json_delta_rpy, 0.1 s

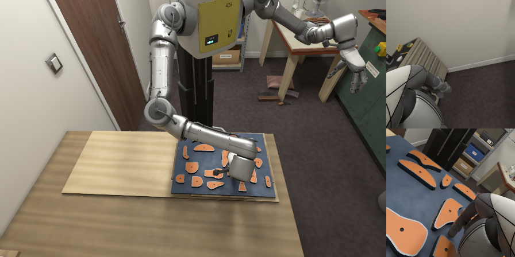R 573 -232 927, 1 1 -100, -81 59 0, 26, tips 14 22 134, 17 80 135, 7 48 75, -11 43 69. L 582 340 1162, 0 0 -100, -100 0 0, 104, tips 9 10 133, 25 -112 135, 6 -113 135, -11 -113 131. Base. Camera 892 -568 1737, -58 30 -75, 51 86 -6

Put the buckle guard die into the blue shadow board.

{"right": {"position": {"x": -0.6, "y": 0.8, "z": 7.2}}}
